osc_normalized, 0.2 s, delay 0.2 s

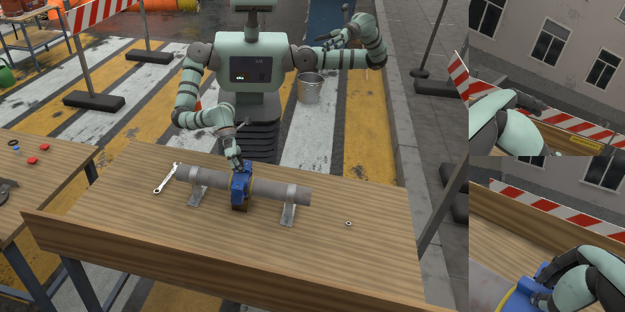R 615 -33 987, 16 45 -88, 97 -22 6, 9, tips 13 28 104, 19 50 105, 6 50 105. L 376 229 1350, 10 -95 -28, -99 -8 -10, 81, tips 13 10 103, 18 -89 104, 3 -89 105. Base. Camera 1538 -37 1760, -79 -2 -61, -3 100 0

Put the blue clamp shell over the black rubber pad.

[0.004, -0.001, -0.032, 0.000, 0.000, 0.000, 1.00, 0.000, 0.000, 0.000, 0.000, 0.000, 0.000, 0.000, 0.000, 0.000, 0.000, 0.000, 0.000, 0.000, 0.000, 0.000, -1.00, 0.000, 0.000, 0.000, 0.000, 0.000, 0.000, 0.000, 0.000, 0.000, 0.000, 0.000, 0.000]
